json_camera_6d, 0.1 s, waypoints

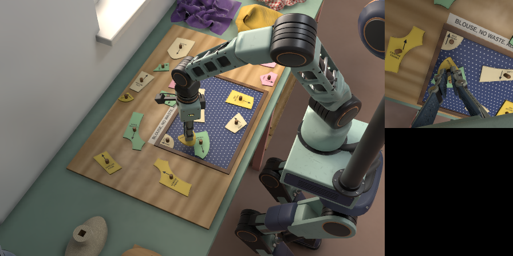R -13 18 1425, 0 61 80, -21 -78 59, 11. Base. Camera 1220, 0 -60 -80
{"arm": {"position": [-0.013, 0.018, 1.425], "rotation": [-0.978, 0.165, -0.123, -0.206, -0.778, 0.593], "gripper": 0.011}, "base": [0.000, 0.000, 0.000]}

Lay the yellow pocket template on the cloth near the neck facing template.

{"arm": {"position": [-0.041, -0.040, 1.488], "rotation": [-0.701, 0.568, -0.431, -0.713, -0.566, 0.414], "gripper": 0.000}, "base": [0.000, 0.000, 0.000]}
